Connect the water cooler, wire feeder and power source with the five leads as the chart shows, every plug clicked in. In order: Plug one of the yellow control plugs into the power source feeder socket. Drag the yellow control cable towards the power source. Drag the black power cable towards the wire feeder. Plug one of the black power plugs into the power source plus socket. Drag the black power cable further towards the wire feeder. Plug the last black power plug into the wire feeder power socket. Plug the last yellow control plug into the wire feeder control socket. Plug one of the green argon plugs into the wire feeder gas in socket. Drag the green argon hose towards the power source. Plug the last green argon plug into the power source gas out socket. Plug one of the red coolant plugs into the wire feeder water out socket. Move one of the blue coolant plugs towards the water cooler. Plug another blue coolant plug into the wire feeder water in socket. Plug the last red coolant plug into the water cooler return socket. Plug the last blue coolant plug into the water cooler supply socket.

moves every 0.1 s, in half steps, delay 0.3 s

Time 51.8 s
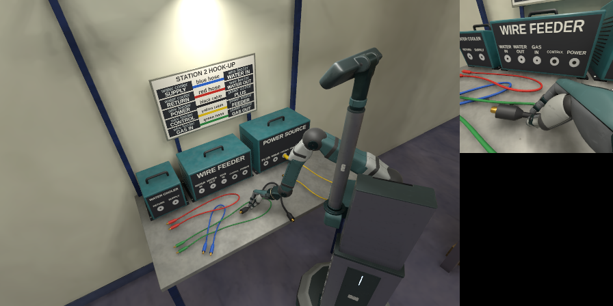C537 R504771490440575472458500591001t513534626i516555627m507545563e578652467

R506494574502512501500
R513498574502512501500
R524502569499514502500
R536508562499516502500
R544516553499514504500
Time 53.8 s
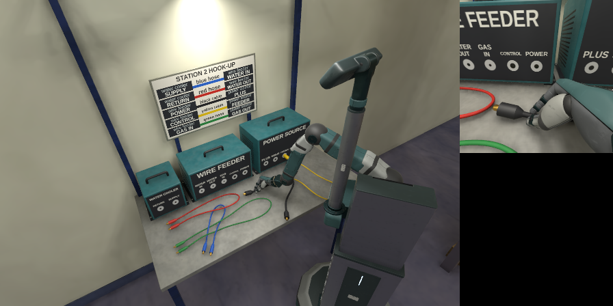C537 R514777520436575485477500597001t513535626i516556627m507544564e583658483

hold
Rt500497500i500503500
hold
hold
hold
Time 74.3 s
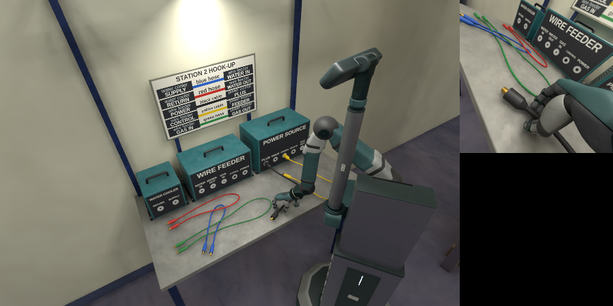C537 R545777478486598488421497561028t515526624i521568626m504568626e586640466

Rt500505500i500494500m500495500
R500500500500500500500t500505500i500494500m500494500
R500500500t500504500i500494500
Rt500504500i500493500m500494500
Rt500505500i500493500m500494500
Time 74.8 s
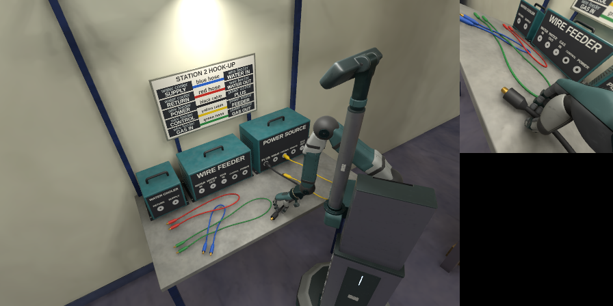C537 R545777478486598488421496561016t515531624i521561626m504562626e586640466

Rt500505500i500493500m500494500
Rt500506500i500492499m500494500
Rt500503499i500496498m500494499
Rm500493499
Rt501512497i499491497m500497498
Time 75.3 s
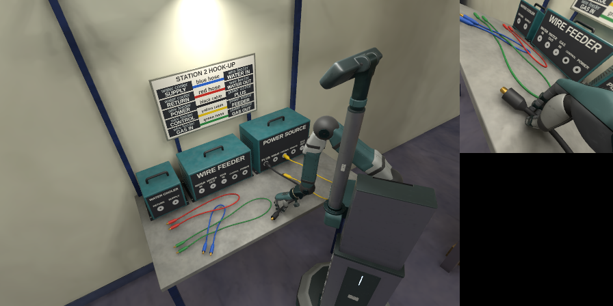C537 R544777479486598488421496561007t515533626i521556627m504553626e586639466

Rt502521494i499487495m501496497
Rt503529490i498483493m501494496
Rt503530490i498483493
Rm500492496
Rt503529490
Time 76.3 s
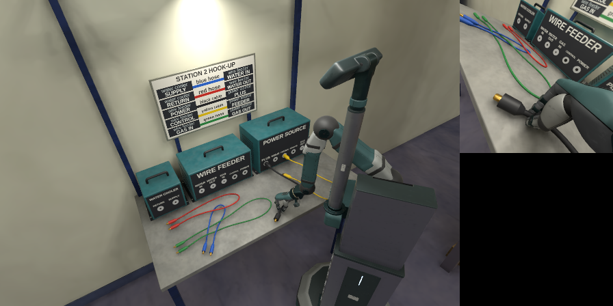C537 R545777479486598488421497561004t513533626i519551625m503552626e586639466

R477466521494512506500
R462478532488518507500
R452490540487522508500
R451498542486524510500
R452502540485526512500
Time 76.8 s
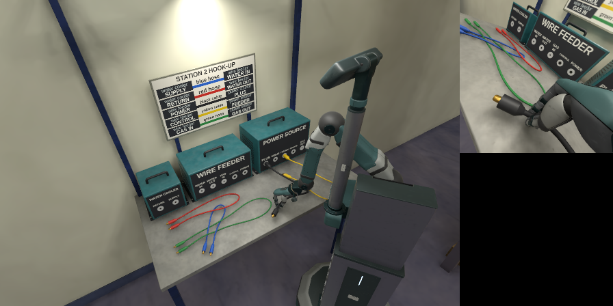C537 R540769482482597485426497568004t513533626i519551625m503552626e591634465

R458510534486526514500
R465520527487524516500
R477532516491516511500
R489536505496508507500
R497526501
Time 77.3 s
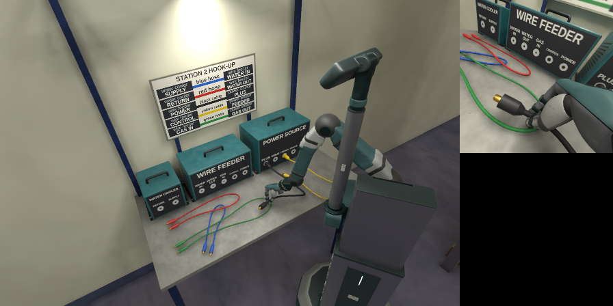C537 R528771492468592478443500582004t513533626i519551625m503552626e587640469

hold
hold
hold
hold
Rt504527490
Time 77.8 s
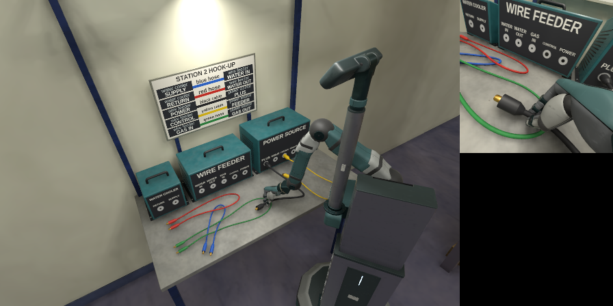C537 R526776493465591477446500584003t513533626i519551626m503552626e584645471

Rt503518494i501492497m501499498
Rt502501498i502510501m500513500
Rt502488499i502521501m500519501
Rt501483499i501520498m500519500
Rt500485500i501518497m501516500
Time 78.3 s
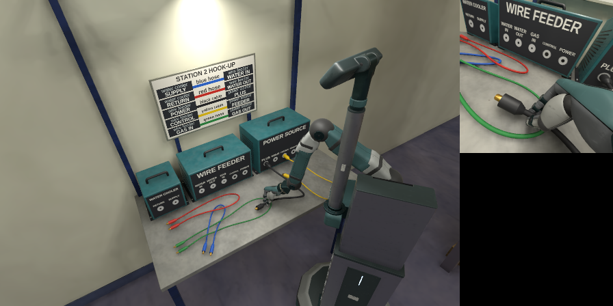C537 R526776493465591477446500584005t514535625i520556627m504554625e584645471

Rt500494500i500507498m501511499
Ri500501500m500503500
Ri500498501m500498500
Ri500498501
R500496500
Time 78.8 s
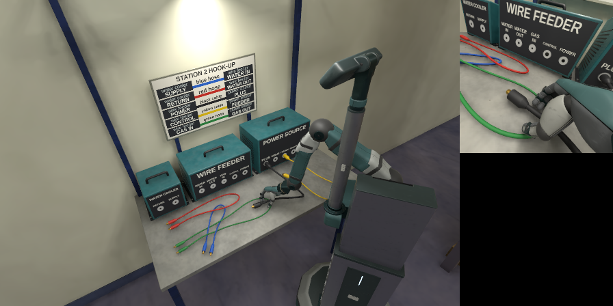C537 R526776493465591477446500584042t515519624i521576625m504577625e584645471

R500480500
R501464498501502503500
R501458498498506511500
R499460497497510519500
R499466497498512525500
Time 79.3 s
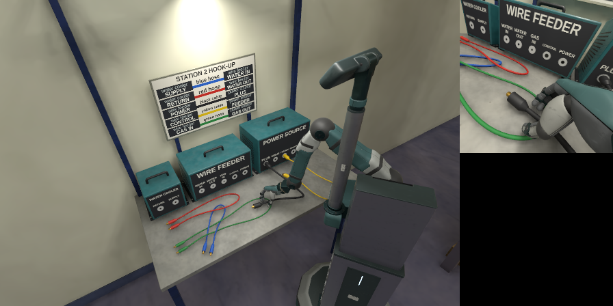C537 R526773493464590477447500585039t515520624i521574626m504574625e586642470

R499472497498512525500
R499484497498508518500
hold
hold
R500500500
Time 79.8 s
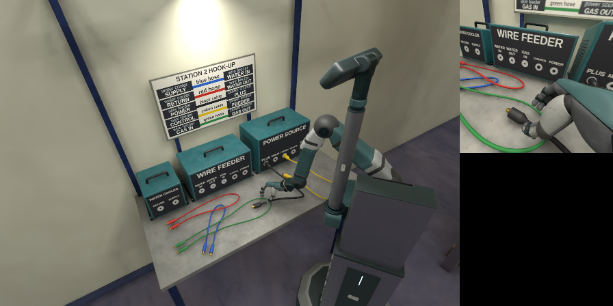C537 R525764492446582479455493589039t515520624i521574626m504574625e587640469

R498502499
R482514498497500501500
R464526493495500504500
R458534491493500503500
R461536493493500503500
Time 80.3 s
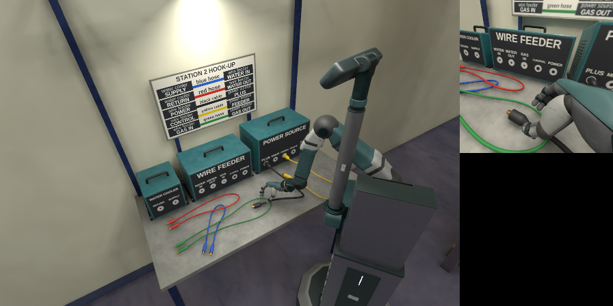C537 R524765492445581479455493589039t515520624i521574626m504574625e586641469

R473534494
R483532496
R494530498
R500528500
R502518501
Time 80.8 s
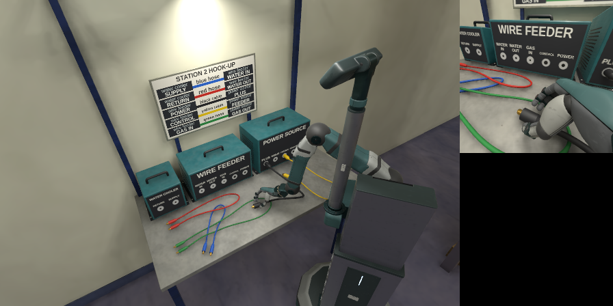C537 R515774490444579475455496589039t515520624i521574626m504574625e579650469

hold
Rm498501502
hold
Rt500504500i500494500m498498502
Rm499498501
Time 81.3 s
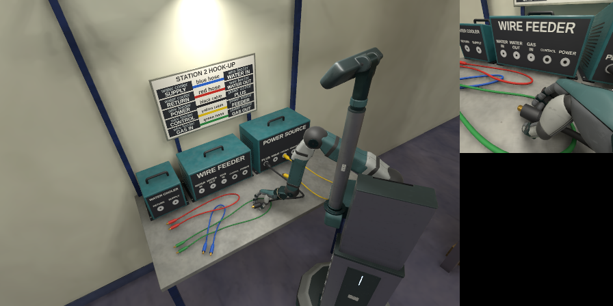C537 R515777490443579476455495589038t515520624i521574626m505572624e578653470

Rt500504500i500494500m499497501
Rt500504500i500494500m499497501
Rt500504500i500494500m499497501
Rt500504500i500494500m499497501
Rt500499500i500499500m499496501
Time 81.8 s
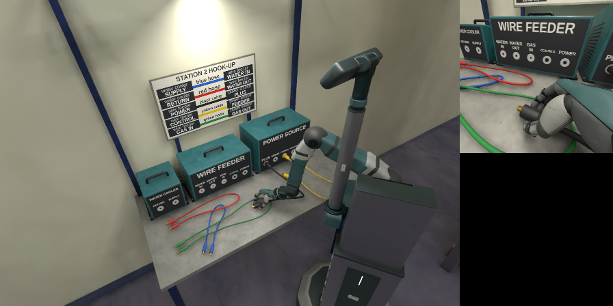C537 R515777491443579476455495589030t515524624i521567626m505571624e578653470

Ri500500499
Rt500501500i500497499m499501500
R503512492497500498500t501518496i499486496m499496499
Rt503532489i499477492m499491497
R502510494t505542481i499470487m499485495
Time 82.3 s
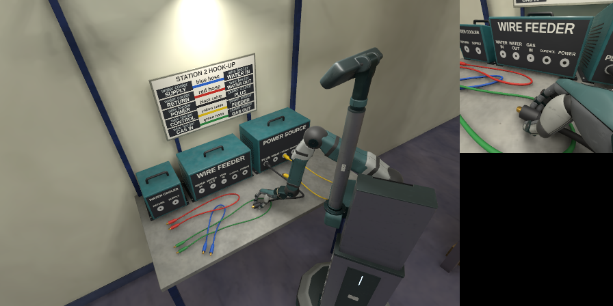C537 R515777491443579476455495589029t515523625i521565626m506570625e578653470

Rt505539482
Ri498467485m499492498
R502506497
R504488498
R508466498
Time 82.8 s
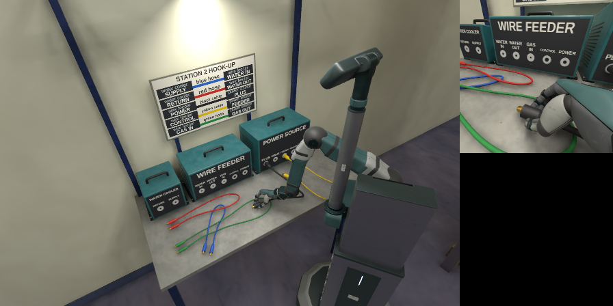C537 R515777490443578476455495589021t515529624i520565626m504565623e578654470

R515438503500502500500
R523428506500504500500
R517450504
hold
hold
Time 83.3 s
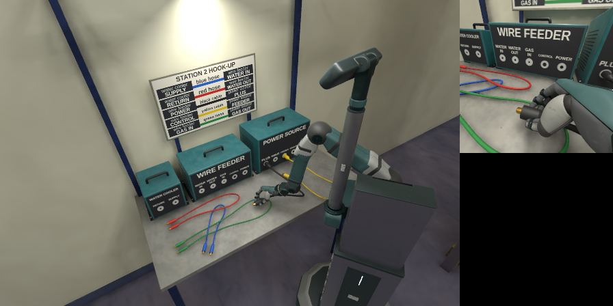C537 R518766491443579476457496590021t513529624i523564626m504565624e584644468

hold
R502494501498502499500
R499476512489510502500t509538482m501492497
R496458524481520504500
R494452530475524505500
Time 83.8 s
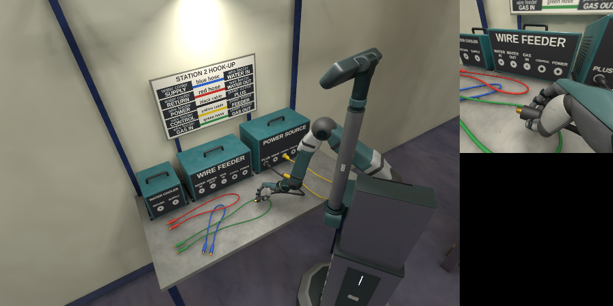C537 R519764491443579476458497590021t513529624i523564626m504565624e586641468

R494458530474526507500
R494470530474526507500
R496478531477526506500
R496486531477526506500
R497494529477526506500
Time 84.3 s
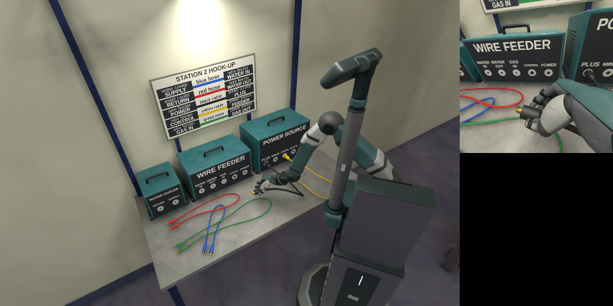C537 R517754498434570473477515596021t514529624i523564626m505565624e592635467

R497500529475526505500
R498504528475528505500t509538482i497467484
R500504529476528508500
R499506531477528506500
R497506529477528506500
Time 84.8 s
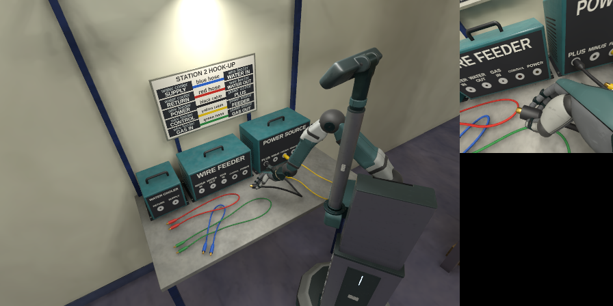C537 R515752505424561475498536593021t513529624i522564626m505565624e593635469

R497504529477528506500
R498504528477528506500
R498504528477528506500
R497506529477530506500
R497506529477530506500t511538482m500493498
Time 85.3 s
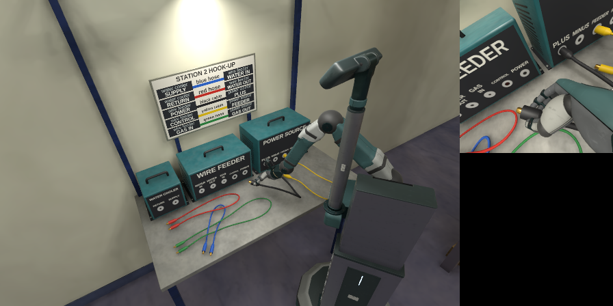C537 R514753513416551484518555581021t513529624i521564626m505565624e592637472

R497504529478530507500
R497504527479528506500
R497504527479530506500
R496506528478530504500
R496508528479530506500
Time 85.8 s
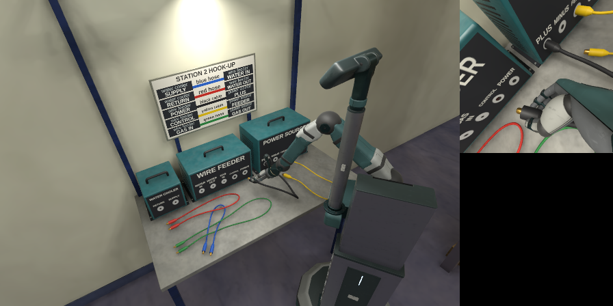C537 R512755520410544497533571562021t514529624i521564626m504565624e591640474

R493510532479530506500
R490514534479532506500
R487520534479532506500
R484526535482530505500
R484526535483526503500
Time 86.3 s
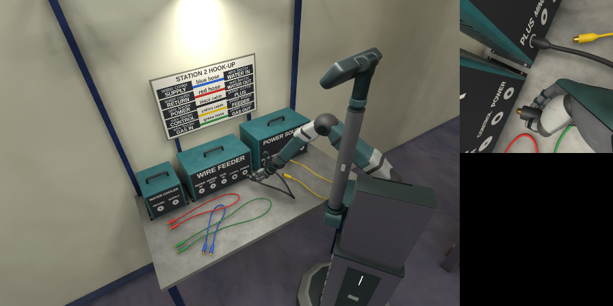C537 R510757529410541513543583536021t514529624i521564626m504565624e589644477

R490516522489516502500
hold
R502498501500502500500
hold
R502500501499502502500
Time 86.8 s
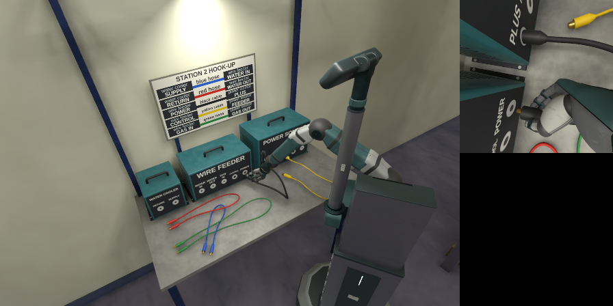C537 R506762535412541524545587519021t514529624i521565626m504565624e586650480

R501502503500508507500
R499502504500514514500
R498502506499516519500
R498502506501516517500
R499500504499510512500
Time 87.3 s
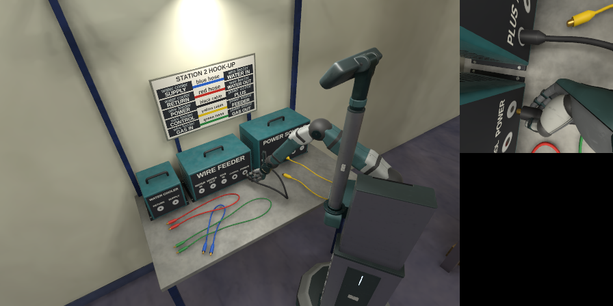C537 R506762536411536528542589516021t514529624i521565626m504565624e586651480

hold
Rt511538482i499466483m500494498
hold
hold
R502498501
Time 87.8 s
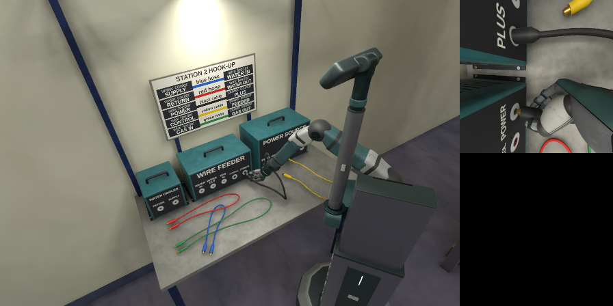C537 R506762537411528535535593513020t514529624i521565626m504565624e585652481

R501496503
R498496506
R497496508
R497498512
R496498514501500498500
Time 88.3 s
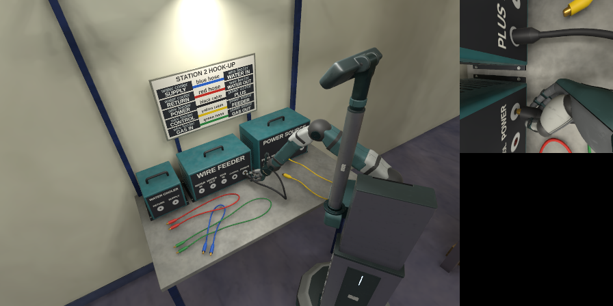C537 R505762538411529535535593514020t514529624i521565626m504565624e585652481

hold
hold
hold
R494500508500506507500
R491502511499510512500
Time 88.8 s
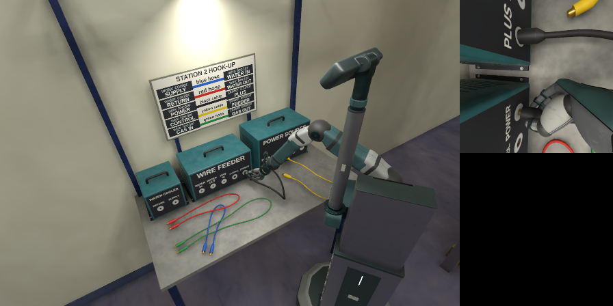C537 R505762539411529534536592514020t514529624i521564626m504565624e585653481

R486498514
R485492519499504504500i499465482
R486488522
R481486526
R478486526t507537482i499469486m501491496
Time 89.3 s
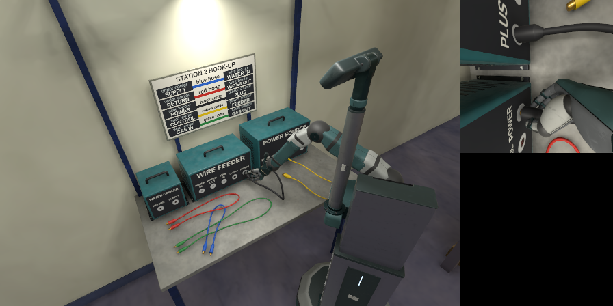C537 R504762540411525538532594512020t513530624i521565626m504565624e585654482

R480488523
R482486519
hold
hold
R492494509
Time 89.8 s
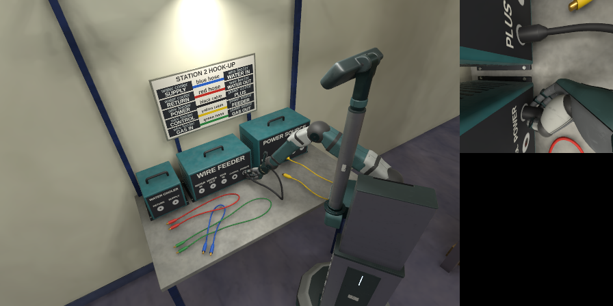C537 R503761542411526538532594511020t512532623i523567626m504567624e585655482

R497498501
R501500496
R503500495
R502500494
hold
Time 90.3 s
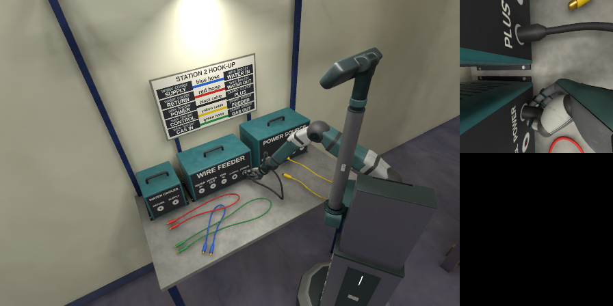C537 R503762541411525538531594511020t513532623i524566626m505567624e585654482

hold
Rt504527489i496475491m500492497
Rt501510497i498491498m500497499
Rt500499500i500501500m500501500
Rt500497500i500503500m500503500
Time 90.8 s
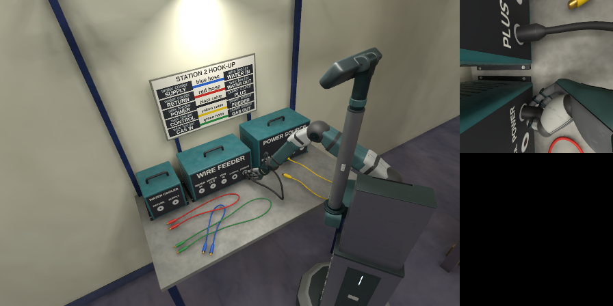C537 R503762541411524538531594512020t513532623i524566626m505567624e585654482

Rt500495500i500504500m500505500
Rt501488500i499509498m500511500
Rt501490501i498508498m500508500
R503500499t502493501i497504499m499502500
R506498499i498499500m499497500
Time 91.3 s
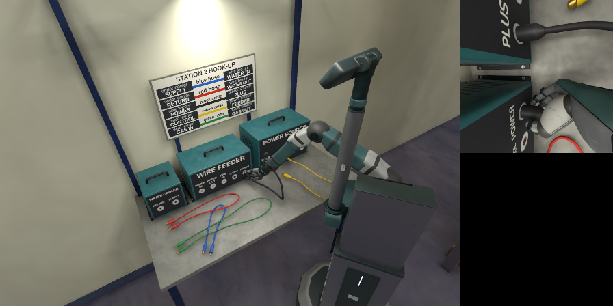C537 R503762540411524538531594512032t513526623i524572626m505573625e585654482

R516490494
R528478487
R533466479
R532458471
R530452462500498500500
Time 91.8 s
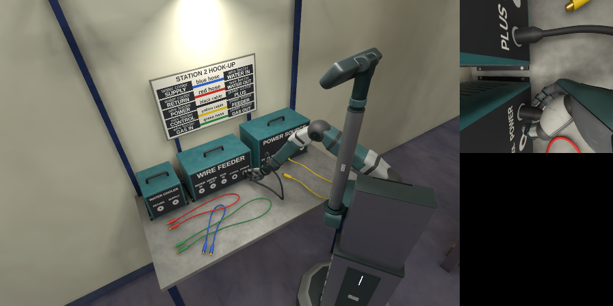C537 R506760539411524538531594512041t515519624i522575625m504575625e586651481

R529450457
R528454451500496500500
R525460452500496500500
R514476468
R505490489
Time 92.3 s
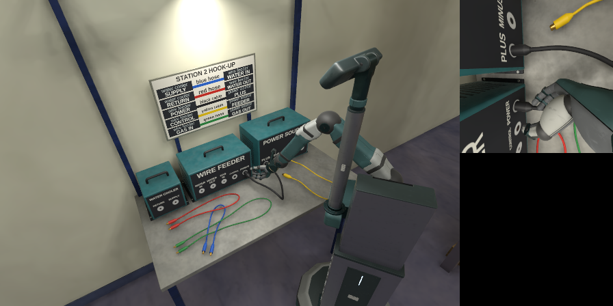C537 R514748530410524537530594513041t515519624i522575625m504575625e593637474

hold
hold
Ri499500500
Rt500497501i499504501m500496498
Rt500488502i498515502m501481487
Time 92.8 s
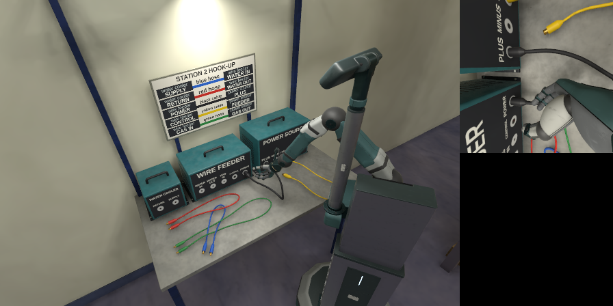C537 R516745526410524536530594513041t515519624i522575625m504575625e596634472

Rt500477501i496524500m501473471
Rt500474498i495525497m502475456
Rt500481497m501487467
Rm501496483
Rm501499494
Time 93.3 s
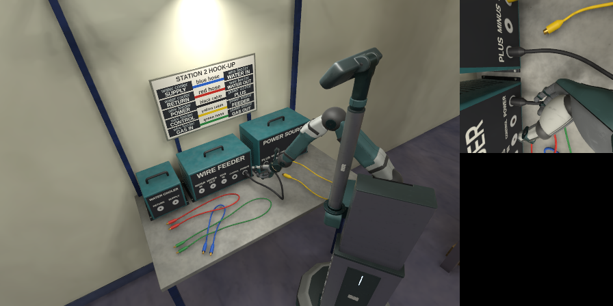C537 R516745526410524536530594513060t515498626i518598626m505547595e596634472

Rm500500495
hold
hold
hold
R542490516507500497500t500504501i499493501
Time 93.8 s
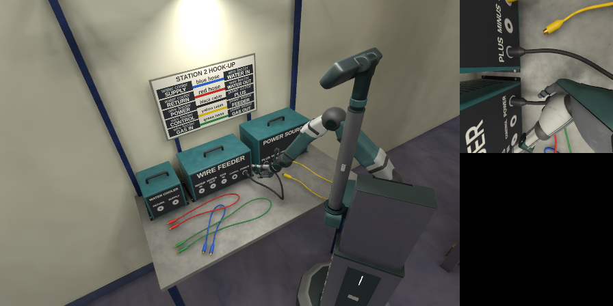C537 R516745526410524536530594513071t515488623i516605624m506543575e596634472

R585482535512502496500t500511501i499483501
R605478544515502496500t500514501i499484501
R604478545516504494500t500512500i500487500
R603478547516504491500t500511500i500487500
R606478546516506491500t500512500i500487500
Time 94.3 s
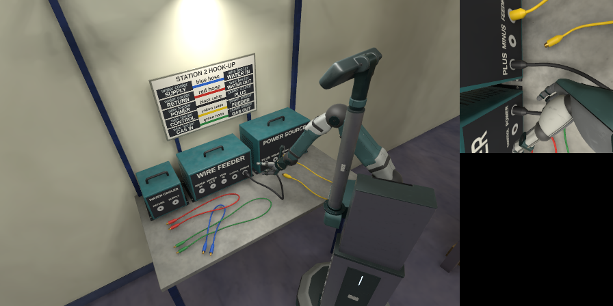C537 R530742531411523538532593519054t515498625i515590625m506543574e602629473

R609480546516506491500t500513500i500488500
R608482543516508491500t500511500i500495500
R608486543514508490500t500509500i500496500
R611486543515508488500t500506499i501490499m500500499
R613488539516508487500t500501500i500498500m500500501
